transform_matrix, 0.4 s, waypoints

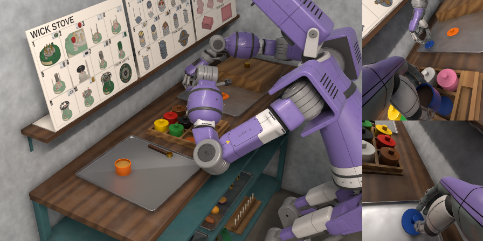R 630 -214 46, 0 0 -100, 71 71 0, 19, tips 14 30 124, 23 63 125, 6 64 125, -10 40 66. L 480 49 104, 1 0 -100, -70 71 -1, 48, tips 14 -15 124, 24 -77 125, 6 -79 125, -10 -43 56. Base. Camera -151 1377 924, 40 -76 -51, -88 -47 1
right matrix: -0.707 0.707 -0.003 0.630 0.707 0.707 0.003 -0.214 0.004 0.000 -1.000 0.046; gripper: 0.019; thumb: 0.014 0.030 0.124; index: 0.023 0.063 0.125; middle: 0.006 0.064 0.125; ring: -0.010 0.040 0.066
left matrix: -0.712 -0.702 0.010 0.480 -0.702 0.712 0.001 0.049 -0.007 -0.006 -1.000 0.104; gripper: 0.048; thumb: 0.014 -0.015 0.124; index: 0.024 -0.077 0.125; middle: 0.006 -0.079 0.125; ring: -0.010 -0.043 0.056
base: 0.000 0.000 0.000

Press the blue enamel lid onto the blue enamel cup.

right matrix: -0.707 0.707 -0.002 0.629 0.707 0.707 0.002 -0.214 0.002 0.000 -1.000 0.046; index: 0.023 0.064 0.125; ring: -0.010 0.040 0.065
left matrix: -0.728 -0.685 -0.002 0.475 -0.685 0.728 -0.005 0.042 0.005 -0.003 -1.000 0.073; gripper: 0.033; thumb: 0.015 -0.033 0.122; index: 0.023 -0.068 0.124; middle: 0.006 -0.070 0.124; ring: -0.010 -0.042 0.056
